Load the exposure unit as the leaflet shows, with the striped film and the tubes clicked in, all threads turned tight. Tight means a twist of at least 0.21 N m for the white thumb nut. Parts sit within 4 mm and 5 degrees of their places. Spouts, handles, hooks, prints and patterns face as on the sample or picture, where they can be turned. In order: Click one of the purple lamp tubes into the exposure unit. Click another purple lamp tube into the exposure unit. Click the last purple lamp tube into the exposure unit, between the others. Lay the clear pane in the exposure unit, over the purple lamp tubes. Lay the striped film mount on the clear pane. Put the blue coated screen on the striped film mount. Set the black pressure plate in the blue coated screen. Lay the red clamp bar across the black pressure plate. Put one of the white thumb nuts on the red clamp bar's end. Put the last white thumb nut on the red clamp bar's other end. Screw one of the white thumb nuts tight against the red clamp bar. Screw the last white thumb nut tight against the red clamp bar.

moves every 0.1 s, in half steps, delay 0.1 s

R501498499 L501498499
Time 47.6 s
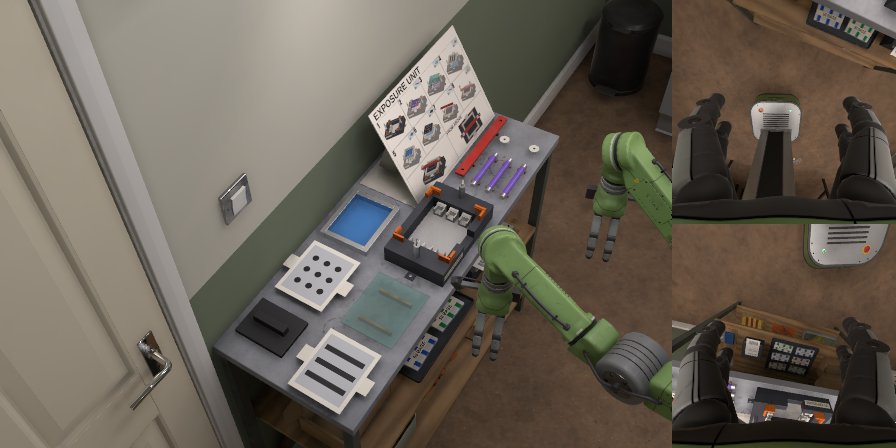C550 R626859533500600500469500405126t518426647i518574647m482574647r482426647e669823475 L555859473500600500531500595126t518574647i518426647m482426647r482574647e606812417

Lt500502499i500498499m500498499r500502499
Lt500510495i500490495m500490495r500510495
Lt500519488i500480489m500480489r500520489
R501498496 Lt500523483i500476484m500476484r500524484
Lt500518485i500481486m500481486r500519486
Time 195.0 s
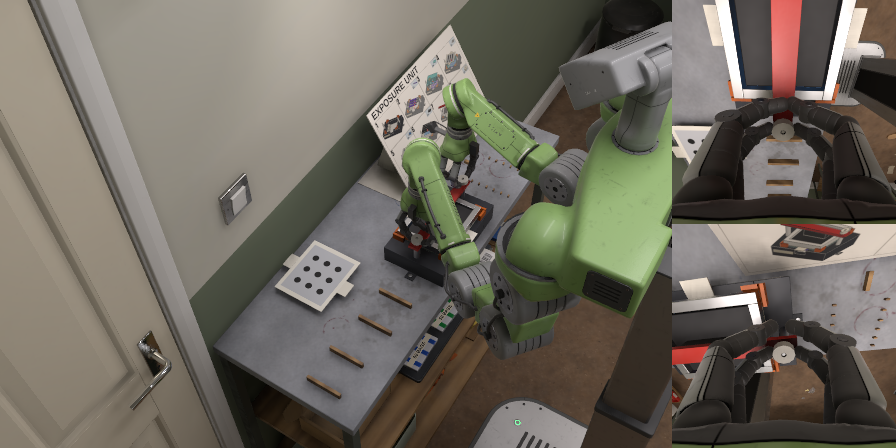C550 R549863587500600500573500568017t518483646i518515646m482520647r482480647e600810528 L524864541500600501575500434008t519514645i518490644m482480647r482519647e546825470

R517500506500614500500i500503501m500498500 L509498482500614500500
R519500503500620500500r500504499 L505500480500622500500m500503500r500498500
R519500498500622500500m500497500 L504500479500622500500m500504500r500497500
R518500496500624500500t500501500i500499500r500505499 L499500479500624500500t500499500i500501500m500504499
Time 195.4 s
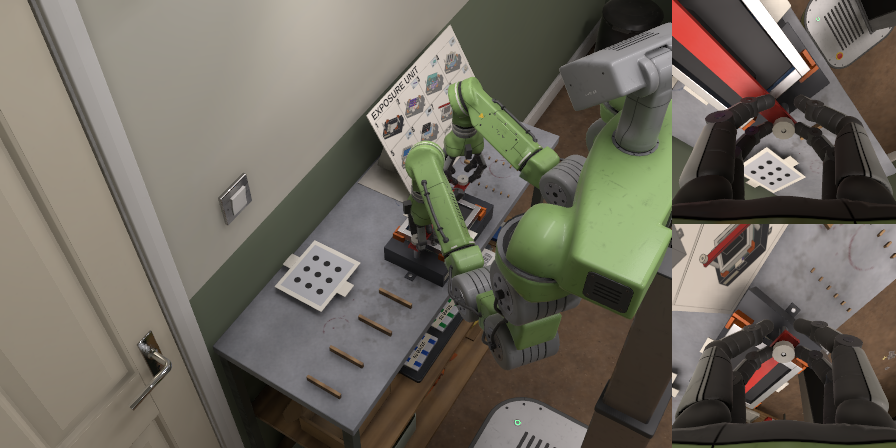C550 R553864588500600500600500490021t518481646i518519647m482520647r482480647e601815528 L525863537501600500500500400021t519518647i518482646m482480648r482520648e548822467

R518498491500624500500m500496499 L496500480500624500500i500501500m500504499r500496499
R515498488500622500500r500506498 L491500482500622500500m500505498e501480485
R514500485500622500500 L488500483500622500500r500495498e498478486
R511500483501624498500m500495499 L485500486502624501500
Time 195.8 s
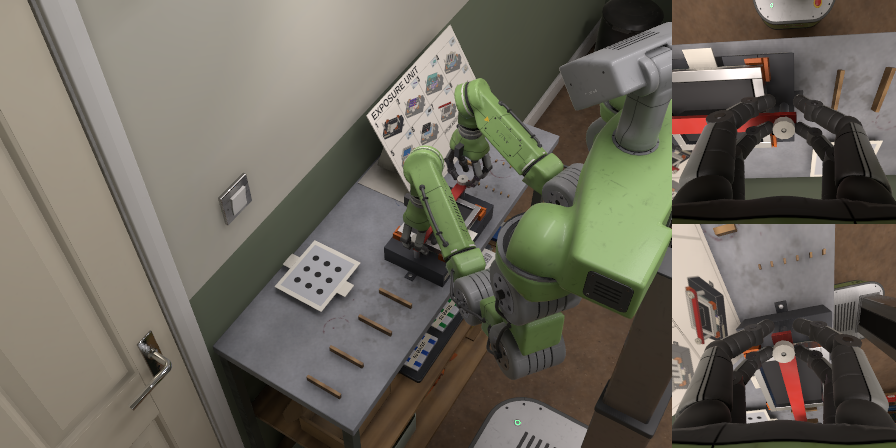C550 R556863586500600500554500416020t518482646i518518647m482519647r482480647e603819527 L523864534501600500422501438019t519517647i518483646m482481647r482520648e548819463

R507500481501622498500m500495498r500507498 L485500490502624501500m500505498r500494498
R502498479500622500500r500507498 L482498495502622501500m500506498
R499498479500622500500m500494498e502510492 L482498500500622500500r500494498e495490502
R494500481500624500500r500508498 L483498503499624502500
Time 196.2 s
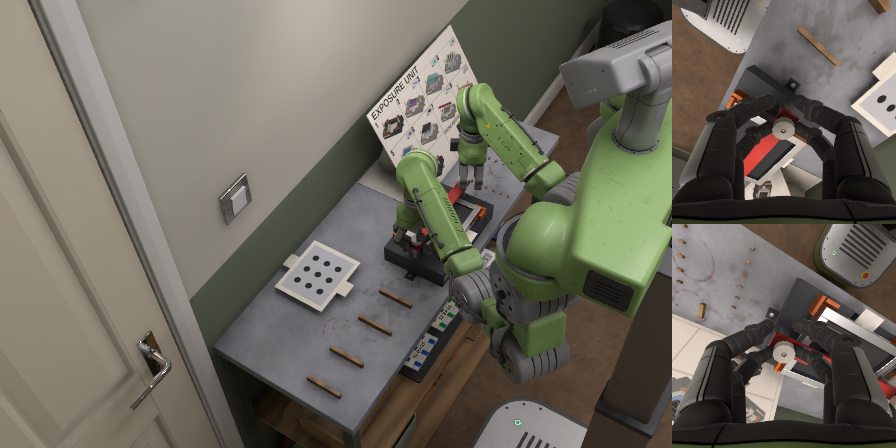C550 R557864582500600501469501405020t518482646i518518647m482520647r482481647e604824525 L520864533501600500402501522019t519517647i518483646m482481647r482519647e547816462

R491498482499624502500 L486498506501624503500m500507498r500493498
R488498485499622502500m500493498r500508497 L488498510502624501500
R486498488500622500500 L491498513502624501500m500507498
R484498492500624500500m500492497 L495498515502622501500r500492498
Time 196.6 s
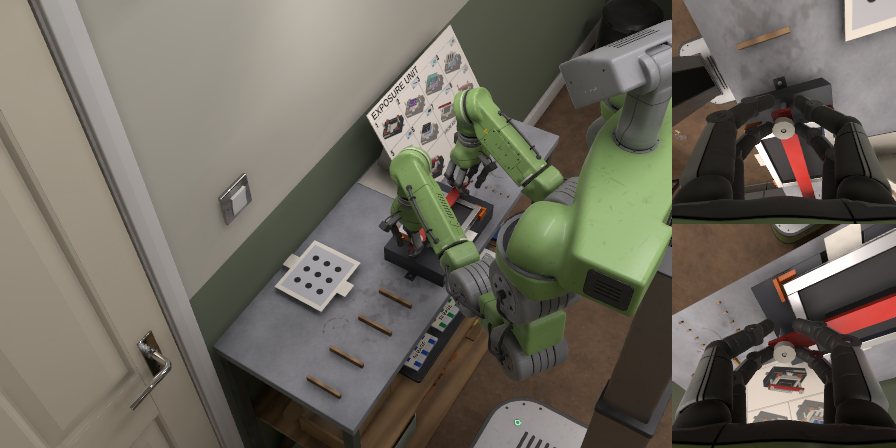C550 R554864580500600500411500455020t518482646i518518647m482520647r482481647e603827525 L517864535501600500447500585019t519517647i518483646m482481647r482519647e546813464

R482498495500624500500r500508497 L498498517500622500500m500508497
R482498500500622500500m500491497 L503498517500622500500r500492497
R485498504502622501500m500491497 L508498515502624501500r500492497
R487498507502624501500m500491497r500509497 L511496514503624499500m500509497r500492497
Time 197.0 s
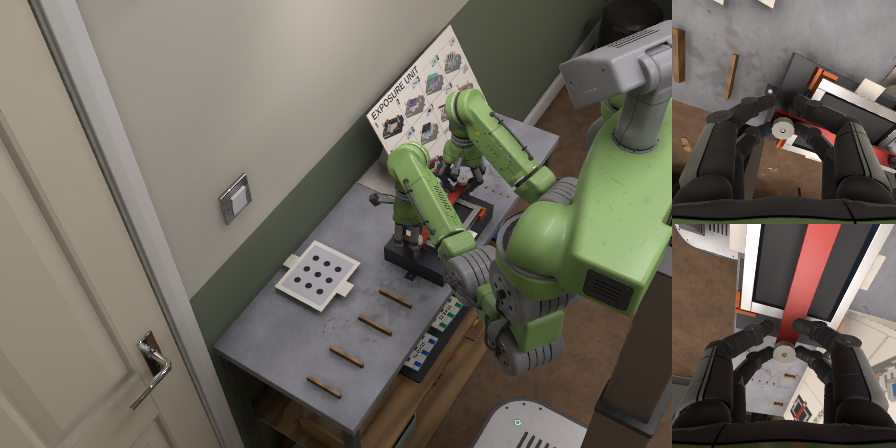C550 R550864580501600500414501551020t518482646i518518647m482520647r482481647e600829527 L517864539500600500543500590019t519517647i518483646m482480647r482519647e545807468

R488496510501624503500m500490497 L512496511503624499500m500510497
R491498513501622503500 L516498508502622501500r500492497
R495496513502614501500 L516496504502614501500
R499496511500590500500m500489497 L513496500500590500500m500511497r500491497
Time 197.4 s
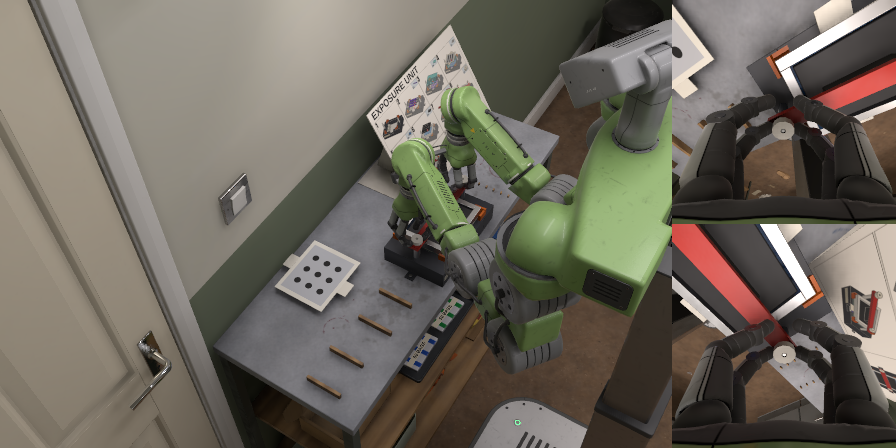C550 R548864582500600500475500597020t518482646i518518647m482519647r482481647e598829529 L519864541500600500594500534019t519517647i518483646m482480647r482519647e545804469

R501498507500558500500r500510497 L510498498500558500500
R501498503502528501500 L505498498500528500500
R501496498 Lm500511497r500490497
Rm500489496r500511497
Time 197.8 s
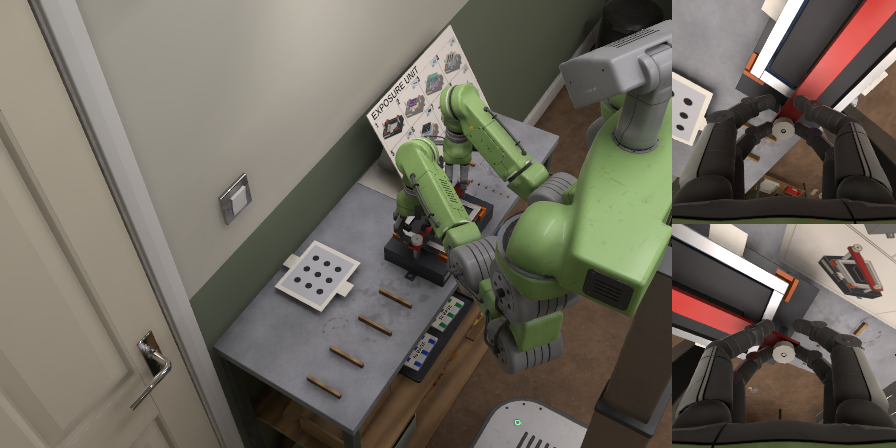C550 R548864584500600500512499599020t518482646i518518647m482519647r482481647e597829531 L521864542500600500600500497019t519517647i518483646m482481647r482519647e546802469

Lm500512496
Rt500495500i500505500m500494496r500506497 Lt500505500i500495501m500507497r500495498
R500498496500498500500t500492500i500508500m500498497r500502497 L501496498500496500500t500509500i500491500m500502497r500499498
R500498496500488500500m500500497r500500497 L499496497500488500500i500492500m500501497r500501498
R502496492500468500500m500500498r500499498 L495498497500468500500m500500498r500502498
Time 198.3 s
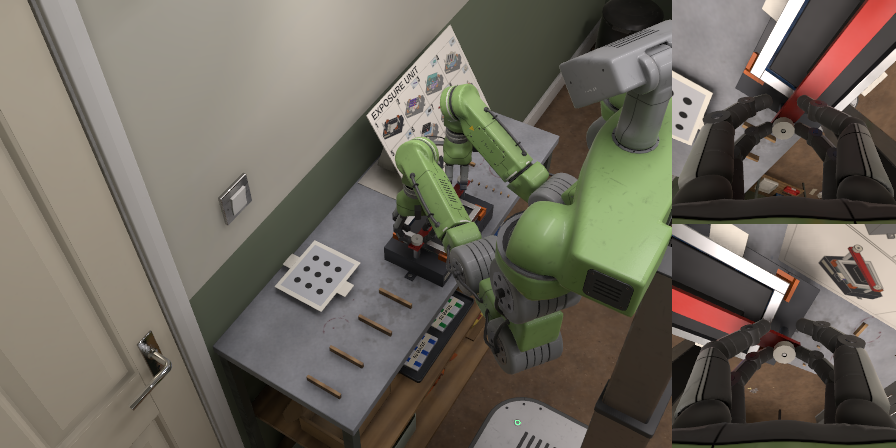C550 R548864584500600500508500600032t518475646i518524647m482520645r482480645e597829531 L521864542500600500600500501033t519525647i518476646m482480646r482520646e546802469

R504496488500440500500m500501499r500498499 L491498495500440500500t500501500m500499499r500503499
R505498482501408498500i500501500m500502500r500498500 L488498492500408500500r500503500
R507500481501388498500m500504501r500497501 L487498487500388500500m500497500r500504501
R512500481500380500500m500505502r500496502 L488500485500380500500m500497500r500504502
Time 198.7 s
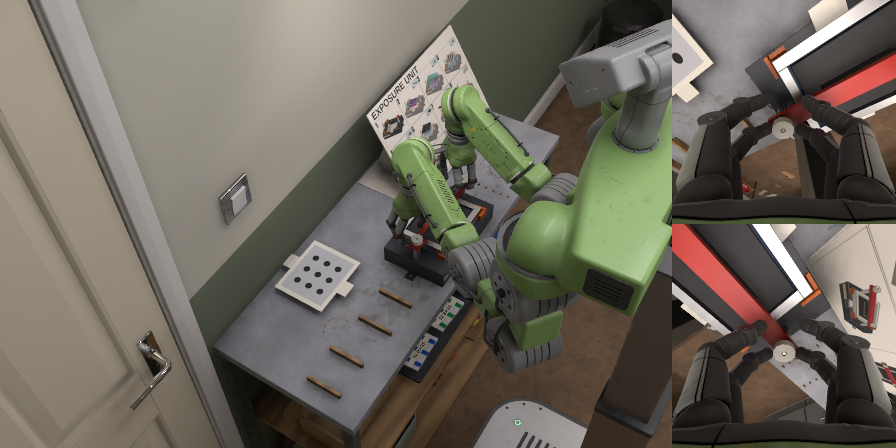C550 R549864581500600501450500587035t518474646i518526647m482522645r482478645e599827528 L518863541501600500582500558036t519526647i518474646m482478645r482523645e545805469

R514498485498378499500m500504502 L488500483500378500500m500497501
R515498488498376499500 L492500480500376500500m500497501
R518498491500378500500 L497500479500376500500m500498501
R520498496500378500500 L502500479500378500500
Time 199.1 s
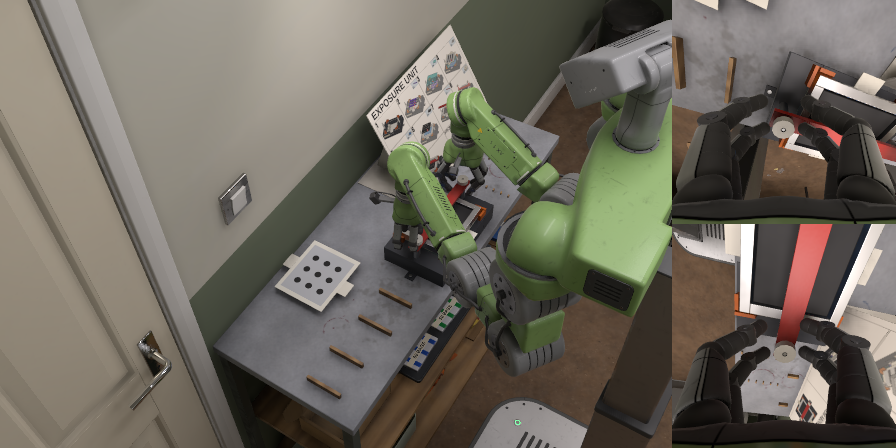C550 R552864579500600500401500516036t518474646i518526647m482526647r482475646e602824525 L516864537501600500506500600036t519526647i518474646m482475646r482526647e545810466

R520498501501378498500 L504498479498378499500m500499501
R517500502501378498500 L507498481498378499500
R517500506500376500500 L511498483498376499500
R514498512500378500500 L516500486500378500500
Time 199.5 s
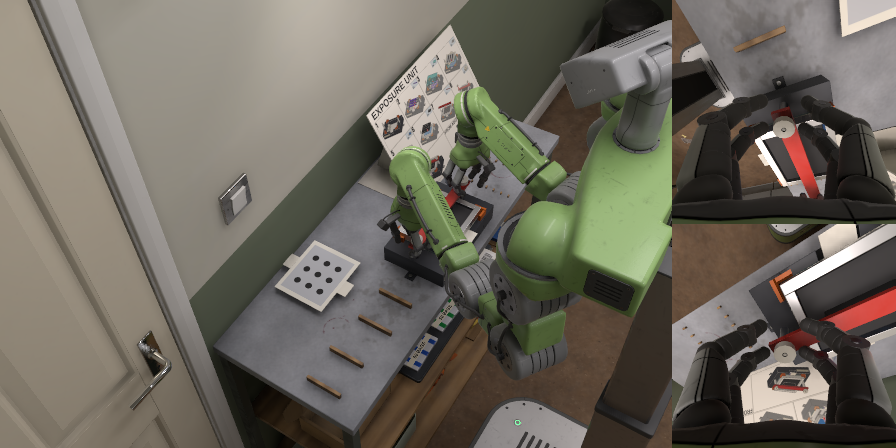C550 R556864580500600500426500432036t518474646i518526647m482526647r482475646e605820523 L518863534501600500426500567036t519526647i518474646m482474647r482526647e546815463

R511498514500378500500 L518500491500378500500e507516495
R506498514501378498500 L519500494498378499500
R502498514501378498500 L519498498498378499500
R499498515500378500500 L517500502498378499500
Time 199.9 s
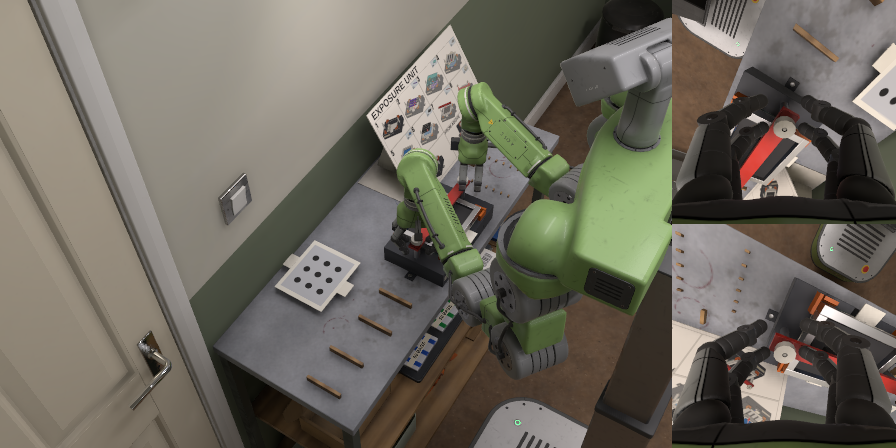C550 R557864583500600500495500400036t518474646i518526647m482526647r482475646e605815524 L521864533500600500400500496036t519526647i518474646m482474647r482526647e547818462

R495498515500378500500e490496515 L517498506500378500500e501512507
R491498513500376500500e488496514 L516498508500378500500e504514511
R488498510500376500500 L512500511500378500500
R485496508502378501500e487494512 L509498513500378500500e498508513
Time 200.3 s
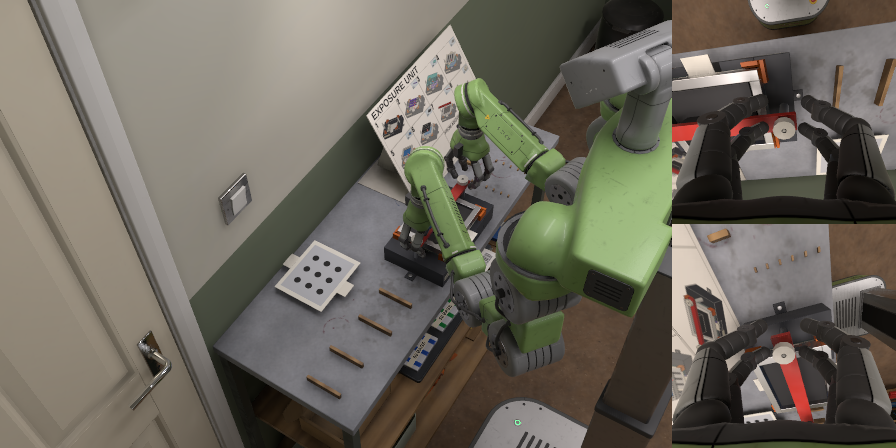C550 R555864587500600500582499443036t518474646i518526647m482526647r482475646e602812527 L524864535500600500450500413036t519526647i518474646m482474647r482526647e548823465

R482498504502378501500 L506498514501378498500
R483498498500378500500e489500508 L501498516501376498500e497504510
R482496495500378500500 L496498516500376500500
R482498491500378500500 L493500514498378499500
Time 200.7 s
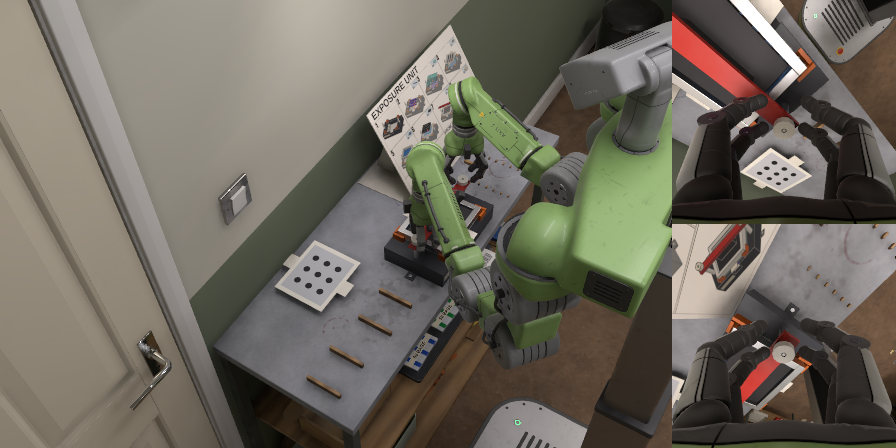C550 R552864588500600500599500516036t518474646i518526647m482526647r482475646e601811529 L525864538500600500526500403036t519526647i518474646m482474647r482526647e548823467

R486498488500386500500 L490498511500388500500
R490500488500412500500 L490498506500412500500
R496498491500440500500 L495498502502440501500
R499498493500472500500 L498498499502472501500
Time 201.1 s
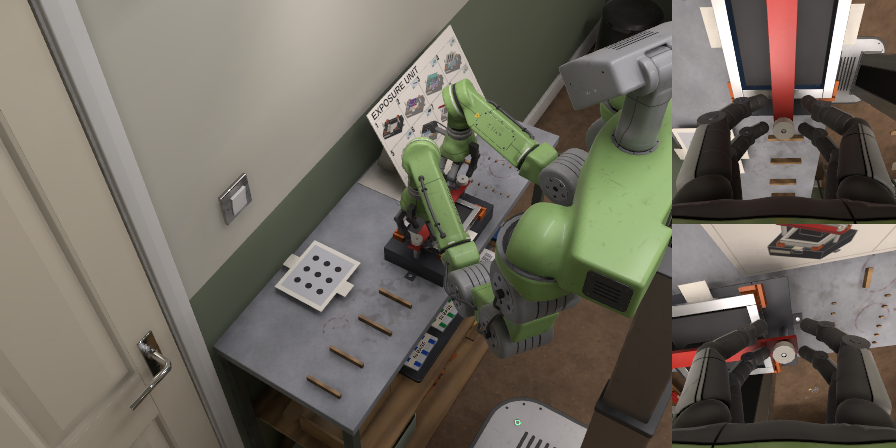C550 R549864586501600500559500580036t518474646i518526647m482526647r482475646e600808528 L523864541500600500586500448036t519526647i518474646m482474647r482526647e546825471

hold
hold
R501498498
L499498497500500500500
Rt500501500i500498500m500498500r500501500 Lt500498500i500501500m500502500r500498500
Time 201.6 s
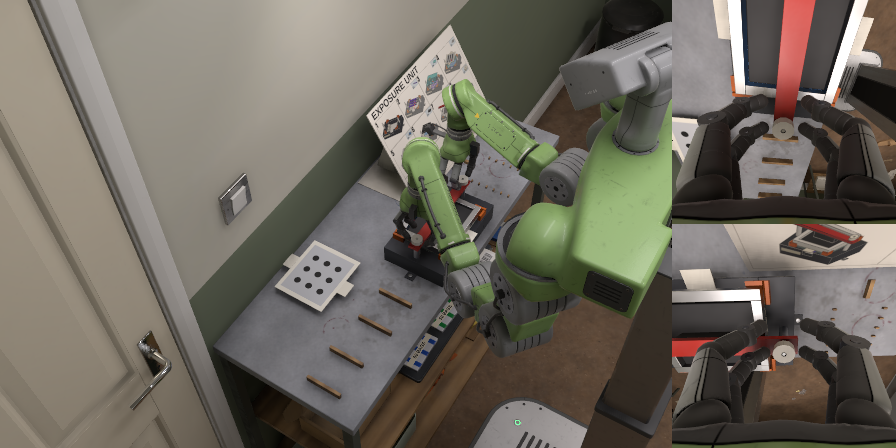C550 R549864586501600500557500582036t518474646i518526647m482526647r482475646e600808528 L523864541500600500587500451036t519526647i518474646m482474647r482526647e546825471

Rt500504500i500495500m500495500r500505500 Lt500495500i500505500m500505500r500495500
Ri500495500 Lt500495500m500505500r500495500
Rt500504500i500495500m500495500r500505500 Lt500495500i500505500m500505500r500495500
Rt500504500i500495500m500495500r500504500 Lt500496500i500505500m500505500r500495500
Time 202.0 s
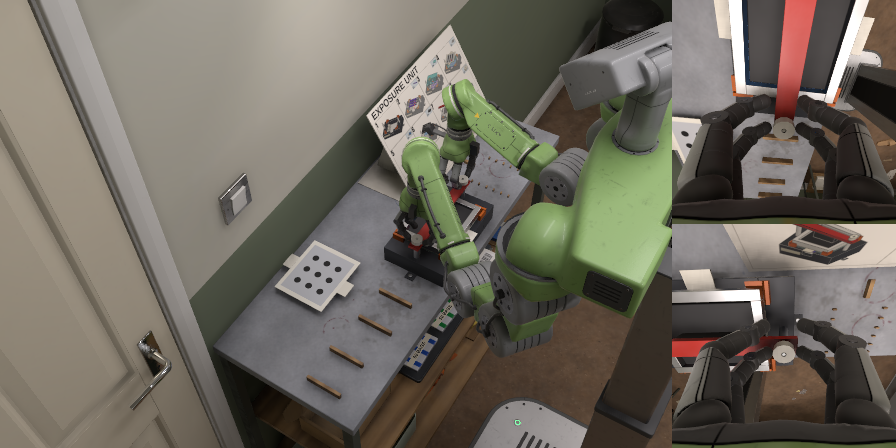C550 R549864586501600500557500582027t518478646i518521647m482521647r482479647e600808528 L523864541500600500587500451026t519521647i518479646m482479647r482521647e546825472

Rt500502500i500496499m500496499r500504499 Lt500491497i500512496m500513496r500487496
Rt500514495i500478491m500478491r500523491 Lt500479491i500530486m500531485r500469485
Rt500527486i500462477m500461477r500540477 Lt500472484i500539476m500542474r500458474
Rt500529483i500461473m500456470r500545470 L502498496500502500500t500507503i500491504m500501500r500499500
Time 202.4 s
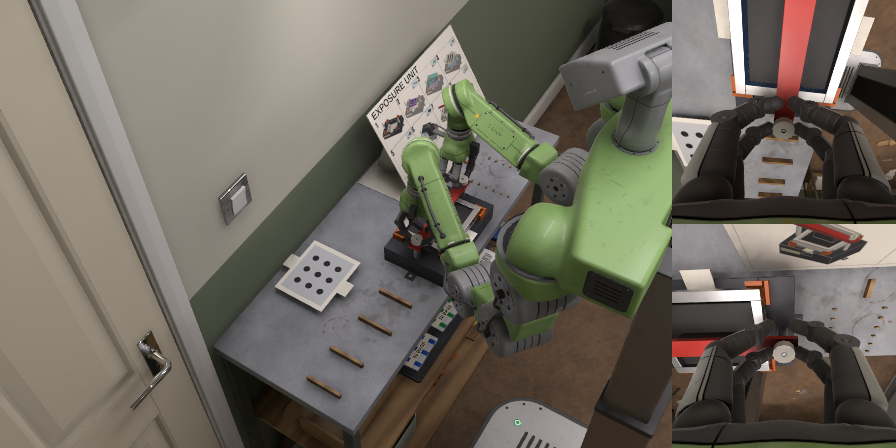C550 R549864586501600500557500582000t518492642i518503640m482517646r482482646e600808528 L523864541500600500587500451000t519507642i518497640m482482646r482518646e546825472

R503496499502518501500t500491505i500515507m500500501r500501501e498510504 L504498496500518500500t500511505i500485507m500500501
R505496503502542501500t500489505i500517508 L506498492500542500500r500499501
R509496505500576500500i500517507 L508498488500576500500t500505502m500502500
R514498507500604500500 L510498485500604500500
